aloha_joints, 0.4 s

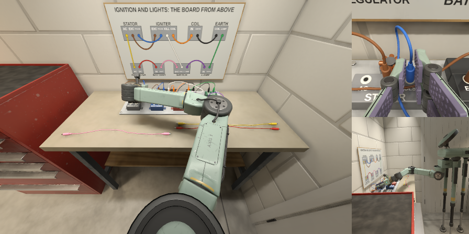R joints 29 97 -88 104 -148 78 84, 904 196 70, 91 -1 -42, -1 -100 1, 11. Torso joints 485. Base. Head 0 43. Camera 237 0 440, 73 0 -68, 0 -100 0
[0.498, 1.688, -1.539, 1.810, -2.575, 1.353, 1.458, 0.09, 0.485, 0.000, 0.000, 0.000, 0.001, 0.750]

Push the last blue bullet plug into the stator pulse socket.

[0.502, 1.688, -1.531, 1.806, -2.547, 1.346, 1.445, 0.01, 0.484, 0.000, 0.000, 0.000, 0.001, 0.750]
